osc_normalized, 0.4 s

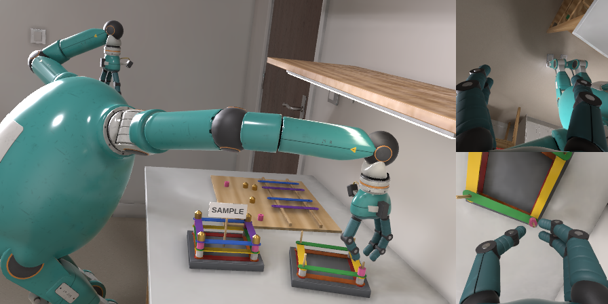R 384 -751 97, 8 2 -100, 97 -23 7, 20, tips 0 -18 145, 12 18 146, -12 18 146. L 264 390 236, 0 -1 -100, 0 -100 1, 126, tips 0 75 145, 12 -74 147, -12 -74 147. Base. Camera -450 -1351 537, 58 78 -25, 82 -57 11

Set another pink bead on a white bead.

[0.079, 0.485, 0.041, -0.013, 0.003, 0.013, 0.68, 0.000, 0.000, 0.000, 0.000, 0.000, 0.000, 0.000, 0.000, 0.000, 0.000, 0.000, 0.000, 0.000, 0.000, 0.000, -1.00, 0.000, 0.000, 0.000, 0.000, 0.000, 0.000, 0.000, 0.000, 0.000, 0.000, 0.000, 0.000]
